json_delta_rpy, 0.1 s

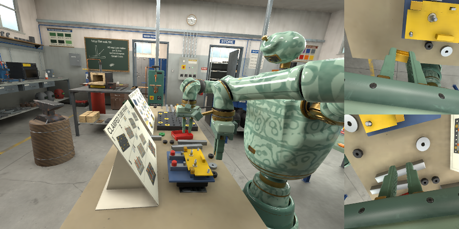R 488 -33 983, 0 1 -100, 100 -1 0, 18. L 430 229 1004, -1 2 -100, -16 -99 -2, 21. Base. Camera 633 683 1264, -9 -96 -27, -100 8 5

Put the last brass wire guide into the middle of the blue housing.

{"right": {"position": {"x": 6.4, "y": -25.7, "z": 0.9}}, "left": {"position": {"x": 15.3, "y": -20.6, "z": -0.6}, "rotation": {"roll": 0.1, "pitch": 0.0, "yaw": 1.6}, "grip": 0.00}}
